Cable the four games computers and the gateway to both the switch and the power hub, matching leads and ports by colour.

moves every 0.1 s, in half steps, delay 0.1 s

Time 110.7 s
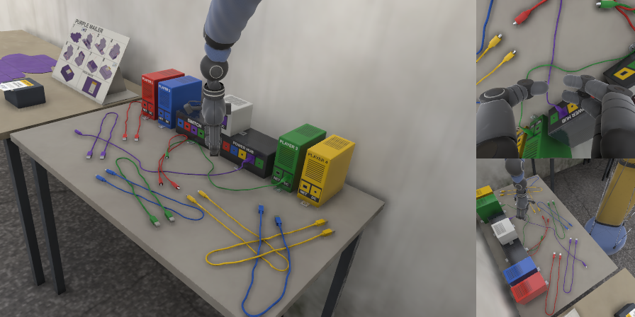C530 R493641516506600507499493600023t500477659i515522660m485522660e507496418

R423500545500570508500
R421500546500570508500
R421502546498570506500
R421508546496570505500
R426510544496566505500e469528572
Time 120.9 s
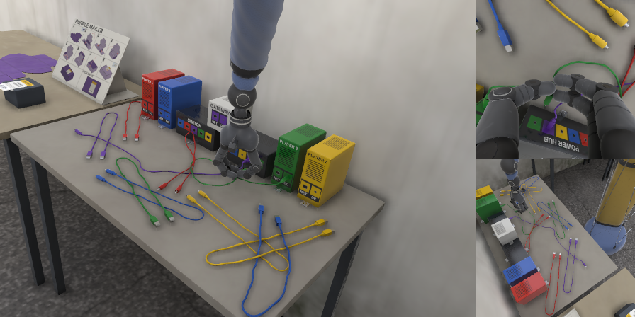C530 R515654498505600506405503531000t500488659i515506660m485506660e508497408

R514496517497498503500
R526496531495498503500
R533498542494498505500
R535498542
R529498534497498501500
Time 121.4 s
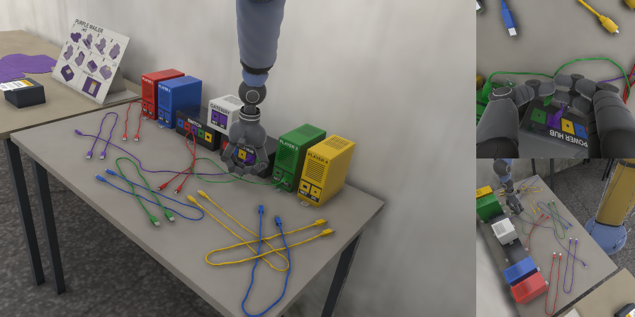C530 R521654505501600502404501530000t500488659i515506660m485506660e507503413

R520496523498498499500
R510498514e492520527
R506498508
R504500508503500497500
R505500506506500494500
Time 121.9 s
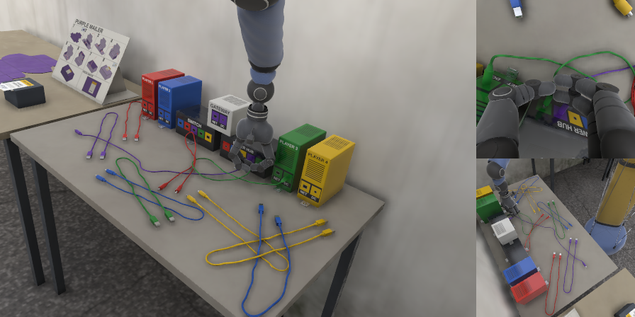C530 R526655510501600501404501529000t500489659i515506660m485506660e505508419

R506498506509500490500
R505496506511500491500
R505494506511500493500
hold
hold
